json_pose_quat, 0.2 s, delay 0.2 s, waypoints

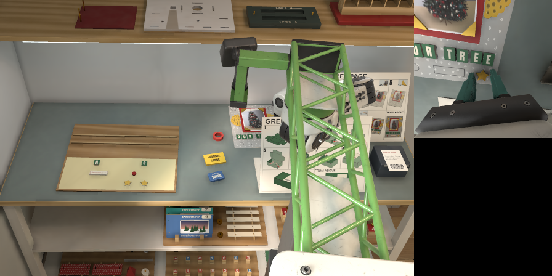R 780 7 821, 0 0 -100, 46 -89 0, 34. Base. Camera -706 215 2225, 72 5 -69, 9 -99 3
{"arm": {"position": [0.780, 0.007, 0.821], "rotation": [0.001, -0.971, -0.239, 0.000], "gripper": 0.034}, "base": [0.000, 0.000, 0.000]}

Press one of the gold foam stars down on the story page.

{"arm": {"position": [0.780, 0.007, 0.822], "rotation": [0.002, -0.972, -0.234, 0.000], "gripper": 0.013}}
